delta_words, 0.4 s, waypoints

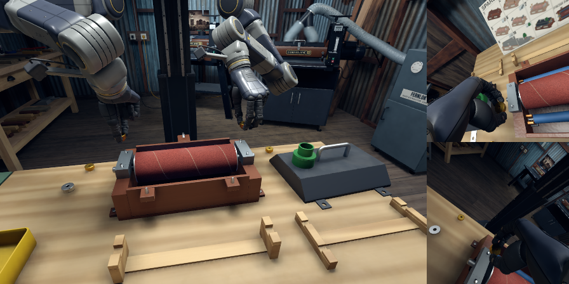R -223 242 476, 0 100 -1, -22 1 98, 18, tips 15 30 124, 24 63 125, 6 63 125, -10 43 56, -22 41 51. L 84 243 547, -1 100 0, -51 0 86, 18, tips 16 -30 124, 24 -62 125, 6 -63 125, -10 -43 56, -22 -42 51. Base. Camera 397, 0 48 88, 100 0 0

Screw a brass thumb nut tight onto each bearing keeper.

R right 3 down 20 away 4 tipaway 1 ccw 29 close 15t501515496i499493498m500492497r500500500l501499501 L left 9 down 16 near 13 ccw 17 close 15t502483495i499509497m500509497r500501500l500500500 B500500500
